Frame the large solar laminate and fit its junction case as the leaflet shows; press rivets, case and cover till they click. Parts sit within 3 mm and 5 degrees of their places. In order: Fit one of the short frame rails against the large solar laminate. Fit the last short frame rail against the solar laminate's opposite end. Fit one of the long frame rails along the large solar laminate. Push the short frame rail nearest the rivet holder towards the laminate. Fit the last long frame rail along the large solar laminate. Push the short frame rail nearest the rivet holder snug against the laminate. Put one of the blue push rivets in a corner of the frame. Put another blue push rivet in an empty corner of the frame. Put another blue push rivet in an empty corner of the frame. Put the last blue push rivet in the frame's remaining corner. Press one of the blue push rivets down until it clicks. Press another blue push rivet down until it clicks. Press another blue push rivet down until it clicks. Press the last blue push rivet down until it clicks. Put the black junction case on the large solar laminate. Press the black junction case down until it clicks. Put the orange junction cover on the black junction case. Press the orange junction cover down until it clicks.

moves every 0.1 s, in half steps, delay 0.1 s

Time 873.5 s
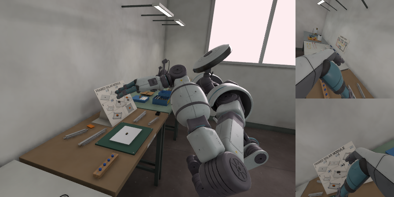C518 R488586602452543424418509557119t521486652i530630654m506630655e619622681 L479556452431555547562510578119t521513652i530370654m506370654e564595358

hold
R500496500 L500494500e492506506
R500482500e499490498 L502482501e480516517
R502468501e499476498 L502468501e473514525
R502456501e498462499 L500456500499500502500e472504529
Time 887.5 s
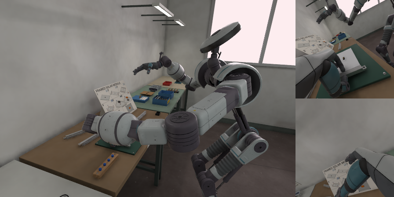C518 R488556602451543424418509557119t521486652i530630654m506630655e618594681 L459639470518597517475522406005t525461633i527426635m508445581e534572385

hold
L502504501
hold
hold
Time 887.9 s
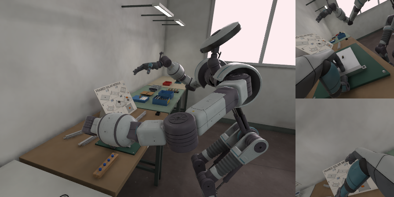C518 R488556602451543424418509557119t521486652i530630654m506630655e618594681 L459642470520596517475522406006t525461633i527426635m508445581e533574386

Lt500498500i500503499
Lt500499500i500501500
Lt500501500i500499500
hold
Lt500502500i500499500
Li500498500
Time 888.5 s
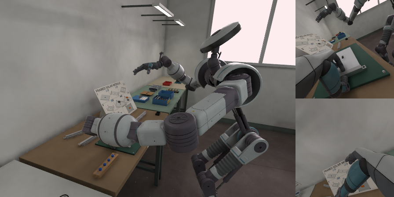C518 R488556602451543424418509557119t521486652i530630654m506630655e618594681 L459642470520596517475522406007t524462633i527425635m508445581e533574386

Lt500504500i499496500
Lt500508500i499492500m500501503
Lt500508500m500500507
Lt500506500m500500508
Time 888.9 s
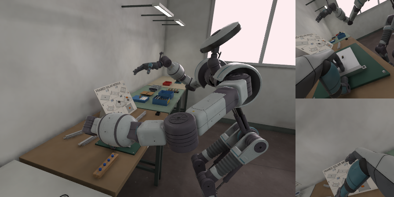C518 R488556602451543424418509557119t521486652i530630654m506630655e618594681 L459642470520597517475522406015t525467633i526419635m508446583e533574386

Lm500500507
L501502504m500500505
L503502511t499501501
L506502516
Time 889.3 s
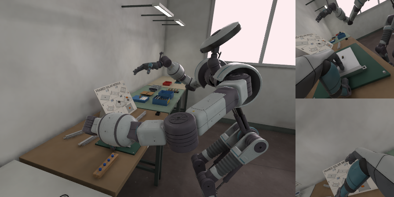C518 R488556602451543424418509557119t521486652i530630654m506630655e618594681 L460642470520597517475521406019t525471632i526416635m508446592e533574386

L506502516m500500501
Lt500499501
hold
Lt500498501
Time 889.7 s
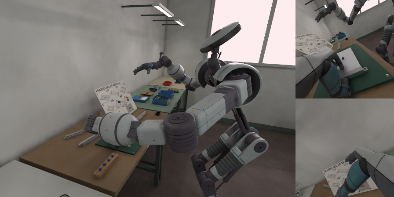C518 R488556602451543424418509557119t521486652i530630654m506630655e618594681 L460642473520597516475521406019t524470633i526416635m508446593e533574386

L501504502
hold
L501504504t500499500
L503504505t500499500
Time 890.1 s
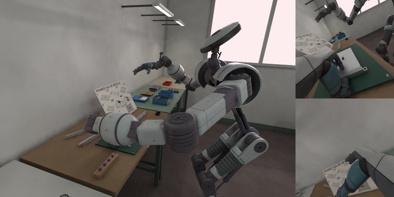C518 R488556602451543424418509557119t521486652i530630654m506630655e618594681 L460642473520597516475521406018t524469634i526416635m508446593e533574386

Lt500499500
hold
L499502502
hold
L499500502
L498490499
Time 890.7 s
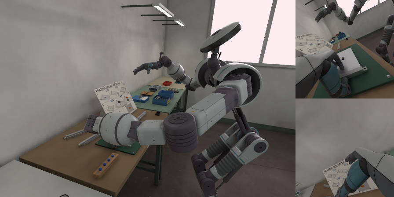C518 R488556602451543424418509557119t521486652i530630654m506630655e618594681 L461642473520597516475521406017t524468633i526416635m508446593e533574386

L497478497
L495468496501498504500e503480490
L492466500500494508500t500499500
L482470505495488515500
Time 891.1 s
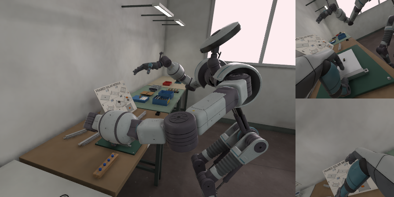C518 R488556602451543424418509557119t521486652i530630654m506630655e618594681 L460638473519597517475521406017t524468633i526416635m508446593e533572385

L474478511493484523500
L469480512494482527500
L467480511493480529500
L467478513493480531500e517474478
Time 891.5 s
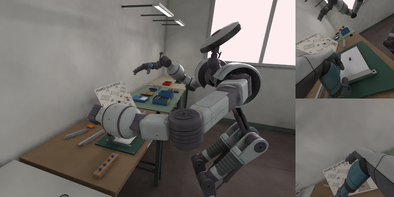C518 R488556602451543424418509557119t521486652i530630654m506630655e618594681 L454633475502599514483514402016t524467634i526416635m508446593e536568381

L467480513495480530500e514474481
L462482514496478528500
L460486515497476524500
L453488517500476521500
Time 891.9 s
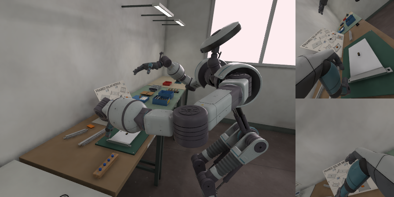C518 R488556602451543424418509557119t521486652i530630654m506630655e618594681 L445628477479598507496507400016t524467634i526416635m508446593e539563378

L447490517503474518500
L440494519507470512500
L433498520510468509500e477492520
L427500520510468507500
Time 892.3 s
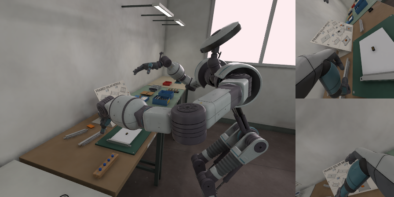C518 R488556602451543424418509557119t521486652i530630654m506630655e618594681 L433626481467594503516509402016t524467634i526416635m508446593e537562379

L425500521511468503500
L424504523512466502500
L427508522509466498500e461496545
L428508522506468495500e457490552
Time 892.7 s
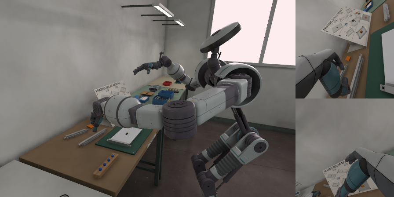C518 R488556602451543424418509557119t521486652i530630654m506630655e618594681 L419626485464593503536517408016t524467633i526416635m508446593e530561387

L428508522502468494500
L431516521497468491500
L433516520493468488500
L435518520490470484500
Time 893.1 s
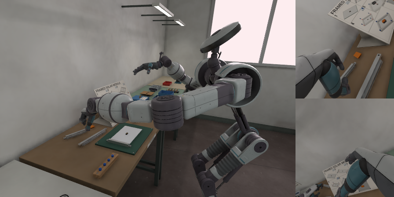C518 R488556602451543424418509557119t521486652i530630654m506630655e618594681 L402628490470595497560516422016t524467634i526416635m508446593e520560400

L440520519490470484500e449490593
L447520517490474484500e458490590
L457516512491480489500
L475520507494488494500
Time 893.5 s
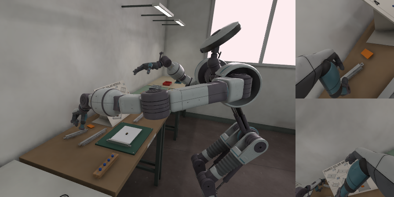C518 R488556602451543424419509557119t521486652i530630654m506630655e618594681 L390632494484598486576503435016t524467633i526416635m508446593e509559419

L491524502
L499518498500498500500
hold
hold
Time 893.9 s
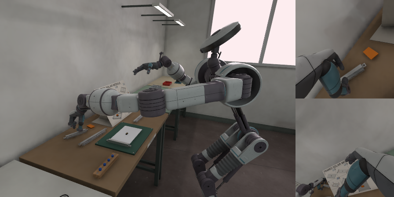C518 R488556602451543424418509557119t521486652i530630654m506630655e618594681 L387636495488598483580499440016t524467633i526416635m508446593e507560425

hold
L499514502
L498526501
L498536501
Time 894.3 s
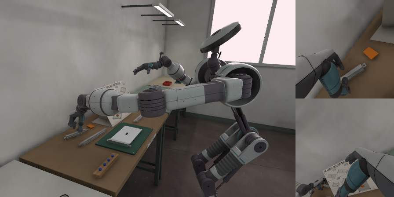C518 R488556602451543424418509557119t521486652i530630654m506630655e618594681 L387637495488598483580500440016t524467633i526416635m508446593e507561426

L499534502499500502500
L500530500
L501522498
L501512498
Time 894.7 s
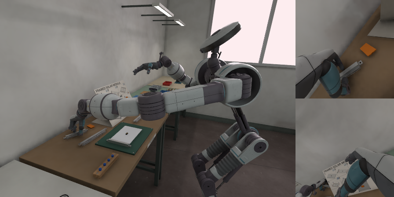C518 R488556602451543424418509557119t521486652i530630654m506630655e618594681 L387644495487598483580500440016t524467633i526416635m508446593e507565427

hold
hold
L500506500i500500501e497494503
L500508500
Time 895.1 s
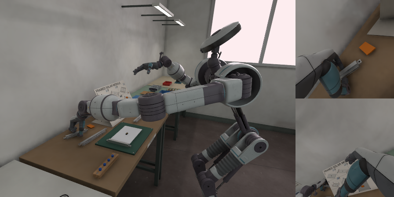C518 R488556602451543424418509557119t521486652i530630654m506630655e618594681 L387645495487598483580500440016t524467633i526416635m508446593e507566427

hold
hold
Lt500497500i500503501
L501504498t500495500i500504501
hold
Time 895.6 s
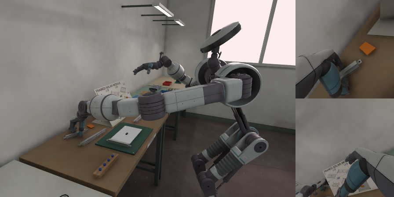C518 R488556602451543424418509557119t521486652i530630654m506630655e618594681 L387645495486598483580501440015t524467633i526417635m508446593e507565428

Li501505501
hold
Lt500499500i501505501
Lt500503500i499500500
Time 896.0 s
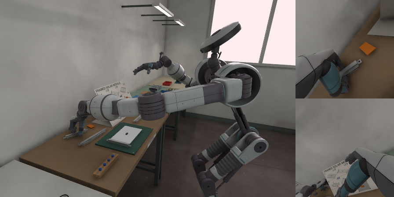C518 R488556602451543424418509557119t521486652i530630654m506630655e618594681 L387645495487598483580501440008t524462634i527422635m508446593e507565428

Lt500500499i500502499m500500499
Lt501496498i501504498m500501496
L501504498t501494497i501506497
L502494501i501505498m500500496
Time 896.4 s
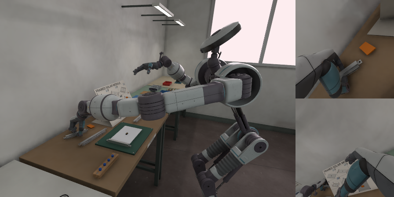C518 R488556602451543424418509557119t521486652i530630654m506630655e618594681 L387645495487598483580500440007t524463633i527424634m508446591e507565428

L502484501t500494498i501506498m500500496
L504468501500502500500t500497499i501504499m500500496
L510460501501504502500t500499500i500502500m500500496
L531454509504512507500m500500496
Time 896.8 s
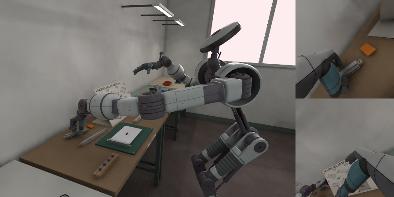C518 R488556602451543424418509557119t521486652i530630654m506630655e618594681 L387642495487598483580500439006t524462632i527425635m509446586e507563426

L552452514509520513500m500499497
L564448515512524516500t500497500i500504499m500499498e536482415
L572446518512528516500t500496499i501505498m500499498e537482419
L575450523510530516500t500495499i501505498m500499498e539488426
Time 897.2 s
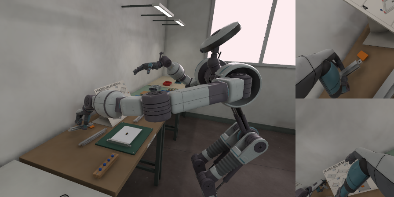C518 R488556602451543424418509557119t521486652i530630654m506630655e618594681 L394633497478597488573508432007t524462633i527425635m509446582e513559412

L578458524509530513500t501494498i501505498m500499498e539494434
L580464526507532511500i501506497e536490444
L584472527502534507500t501493498i501507497m500500499
L589482529499534504500
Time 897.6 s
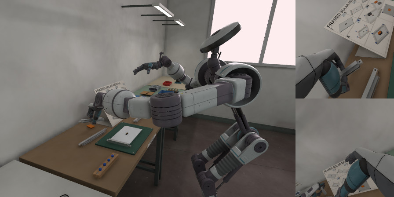C518 R488556602451543424418509557119t521486652i530630654m506630655e618594681 L410623502465594501554521419007t524462633i527425635m509444580e521557397

L593488532496534501500e518490474
L595496533492534500500e515488479
L596500533490534497500e511488485
L595506533487534496500e504492495
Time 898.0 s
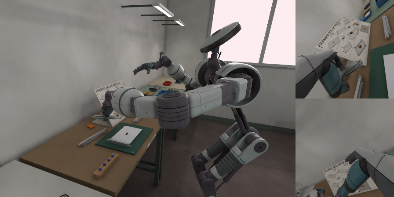C518 R488556602451543424418509557119t521486652i530630654m506630655e618594681 L432619510463592508528519406006t524462633i527425635m509444579e525555391

L590510534485534495500e497492503
L586516532483532495500e490490512
L582522531479530494500e483490520
L579528530477528493500e480486525
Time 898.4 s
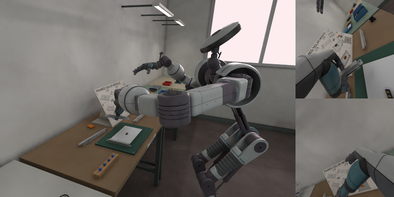C518 R488556602451543424418509557119t521486652i530630654m506630655e618594681 L452621516466594506505508400006t524462633i527425635m509444579e525553391

L575532529475526492500
L570534530473524492500
L565538528473522494500
L558534524476520495500
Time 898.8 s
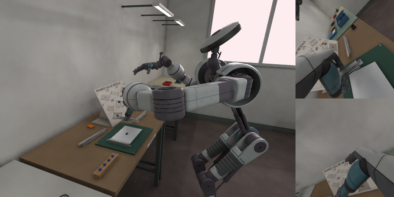C518 R488556602451543424418509557119t521486652i530630654m506630655e618594681 L469628522470595495485490402006t524462633i527425635m509444579e520550397

L547528518481516494500e475490541
L526528510489508497500e483494528
L511526505
L504518501499502498500t500494498m500500499
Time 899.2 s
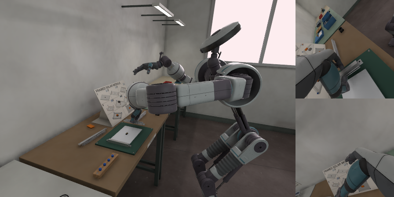C518 R488556602451543424418509557119t521486652i530630654m506630655e618594681 L478634525471594485474477406006t524462633i527425635m509444579e515549406

Lt500497499i501505498
L498500499500500500500i501504498m500500501
Lm500500502
hold
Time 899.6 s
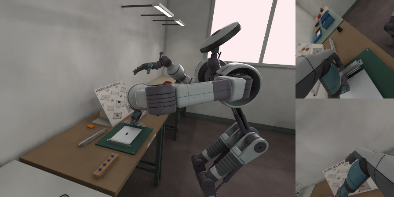C518 R488556602451543424418509557119t521486652i530630654m506630655e618594681 L479637526471595484473476407007t524462633i527425635m509444579e515550406

Lm500500502
L502508501501500498500
L503516503499500498500
L503520503
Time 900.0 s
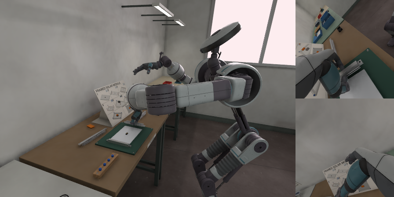C518 R488556602451543424418509557119t521486652i530630654m506630655e618594681 L479638526472595484473477407007t524462633i527425635m509444581e515550406

L502518501
hold
L500502500
hold
